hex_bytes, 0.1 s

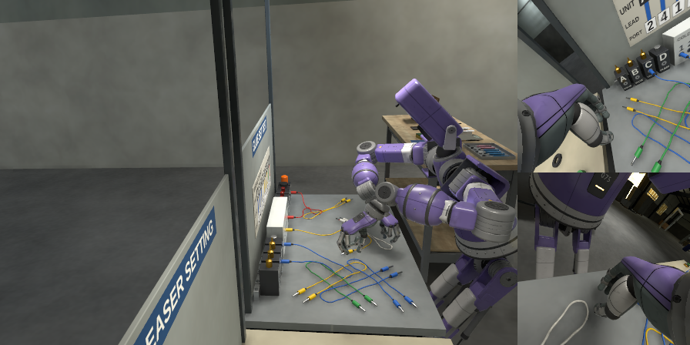R 515 834 1524, 4 100 4, 60 0 -80, 26, tips 15 26 125, 24 67 126, 6 67 125, -10 40 66. L 277 675 1166, -1 100 0, 100 1 5, 26, tips 15 -26 124, 23 -67 126, 6 -67 125, -10 -41 66. Base. Camera 899, -2 32 95, 100 5 0

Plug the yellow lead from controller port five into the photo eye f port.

7D47CC7A68037FD8FDB9F800800800800800800800800800800800800800800800800800800BB1800800800800800800800800800800800800800800800
